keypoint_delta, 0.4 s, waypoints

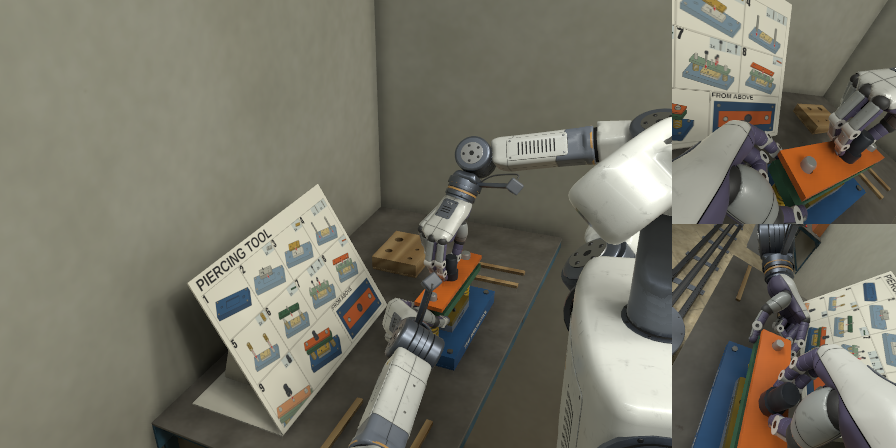R 177 677 1131, 1 100 0, -73 1 -69, 18, tips 13 30 123, 23 67 126, 5 59 123, -10 41 58, -22 41 52. L 129 718 1040, 60 47 65, 73 0 -68, 33, tips 15 -14 124, 16 -78 126, 6 -45 63, -10 -43 56, -22 -42 51. Base. Camera 1632, -3 45 89, 100 6 0

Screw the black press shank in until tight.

R503500495489500490510500511t508524491i498482494m501497499r500501498l500501499 L499500501489501509512501488t505471494i502525494m500500501r500500500l500500500 B500500500
